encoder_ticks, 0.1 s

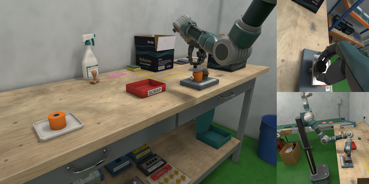R joints 24 17 25 81 -34 -109 82, 434 -518 121, 0 1 -100, -56 -83 -1, 30, tips 14 24 125, 24 69 125, 6 69 126, -10 40 66, -22 39 60. Torso joints 915. Base. Camera 47 443 317, 60 -72 -35, -77 -63 -2
2318,2245,2331,2975,1657,803,2983,30,14,24,125,24,69,125,6,69,126,-10,40,66,-22,39,60,915,0,0,2048

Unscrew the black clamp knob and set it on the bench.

2317,2243,2332,2974,1657,805,2985,14,16,41,120,23,63,123,6,62,123,-10,40,64,-21,39,58,915,0,0,2048
